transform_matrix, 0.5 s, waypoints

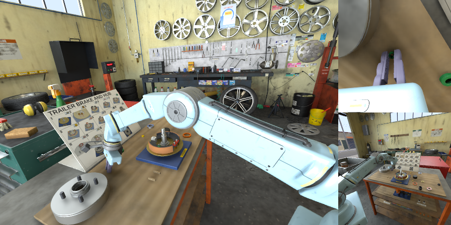R 717 295 32, 2 34 -94, 100 -5 0, 11. Base. Camera 137 382 451, 76 -55 -36, -61 -79 -8
matrix: 0.045 0.999 0.017 0.717 0.939 -0.048 0.339 0.295 0.340 0.001 -0.940 0.032; gripper: 0.011
base: 0.000 0.000 0.000

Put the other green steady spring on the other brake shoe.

matrix: -0.178 0.982 -0.059 0.705 0.927 0.188 0.326 0.138 0.331 0.003 -0.944 0.125; gripper: 0.000
